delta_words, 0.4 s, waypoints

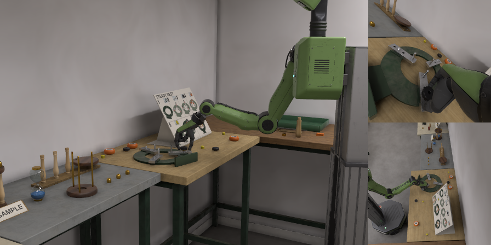R 4 496 2010, 0 100 0, -97 0 25, 22, tips 14 21 124, 16 73 125, 6 44 69, -10 42 61. Base. Camera 537, 0 18 98, 100 -1 0

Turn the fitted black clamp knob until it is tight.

R right 0 tipaway 0 close 16t483512500i516488499m500500500r500500499 B500500500
